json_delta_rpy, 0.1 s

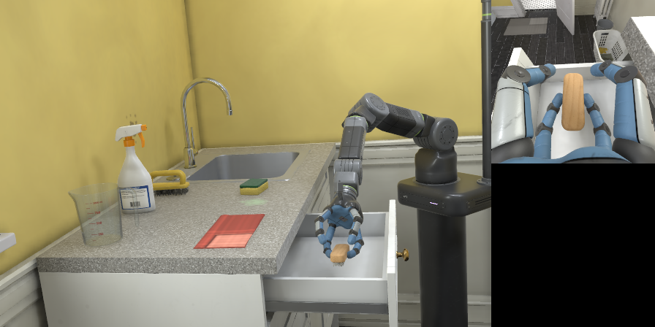R 760 354 881, 63 55 -55, 18 -79 -59, 62, tips 0 -47 147, 47 0 146, 2 31 148, -30 -2 147. Camera 1607 1420 1393, -49 -85 -20, -85 51 -9

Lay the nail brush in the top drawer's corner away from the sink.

{"arm": {"position": {"x": -0.3, "y": 3.5, "z": -3.7}, "rotation": {"roll": 0.1, "pitch": -0.2, "yaw": 0.7}, "grip": 0.31}}
